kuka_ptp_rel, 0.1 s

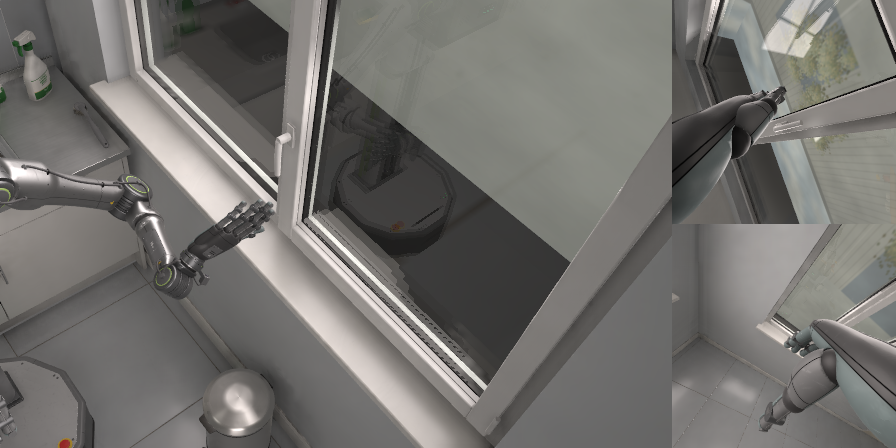R joints 130 5 16 14 -105 27, 707 82 1692, 0 0 -100, 100 0 0, 114, tips 18 -13 147, 25 124 148, 5 125 149, -15 125 145, -33 123 122. L joints -7 50 112 -75 -103 0, 326 754 1249, -64 72 27, -73 -46 -51, 35, tips 66 -123 88, 32 -171 115, 5 -182 121, -21 -172 116, -47 -146 101. Torso joints 889. Camera 1228 116 2540, -42 48 -77, 66 75 12

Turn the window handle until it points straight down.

END
